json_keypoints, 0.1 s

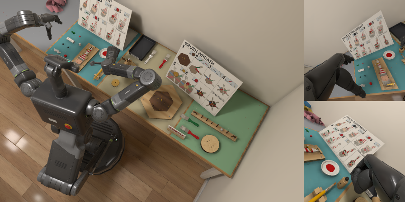R 510 -82 87, 41 12 -90, 87 24 43, 0, tips 23 44 81, 17 47 124, 6 43 74, -10 40 66, -22 39 59. L 417 202 321, 0 0 -100, -100 0 0, 96, tips 15 12 123, 21 -106 124, 4 -106 125, -13 -107 122, -28 -104 102. Base. Camera -224 -632 1419, 35 13 -93, 34 -94 0
{"right": {"points": [460.8, -96.1, 195.6, 501.4, -84.2, 82.9, 518.8, -79.4, 91.5], "thumb": [22.8, 43.6, 80.8], "index": [17.3, 47.2, 124.3], "middle": [6.2, 43.4, 74.2], "ring": [-10.3, 40.1, 66.4], "little": [-22.4, 38.6, 59.5]}, "left": {"points": [417.5, 201.6, 441.2, 359.3, 201.7, 321.3, 475.3, 201.7, 321.1], "thumb": [15.0, 12.0, 123.1], "index": [21.1, -105.7, 124.2], "middle": [4.0, -106.2, 125.3], "ring": [-12.6, -106.9, 121.5], "little": [-28.2, -104.4, 102.2]}, "base": [0.0, 0.0, 0.000]}

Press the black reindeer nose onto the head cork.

{"right": {"points": [461.8, -95.9, 185.7, 502.5, -83.9, 73.0, 519.9, -79.1, 81.5], "thumb": [21.9, 43.9, 80.1], "index": [16.9, 48.2, 124.9], "middle": [6.2, 43.2, 74.2], "ring": [-10.3, 40.0, 66.3], "little": [-22.4, 38.6, 59.4]}, "left": {"points": [417.4, 201.6, 441.1, 359.3, 201.8, 321.2, 475.3, 201.8, 321.1]}, "base": [-0.1, -0.1, 0.000]}
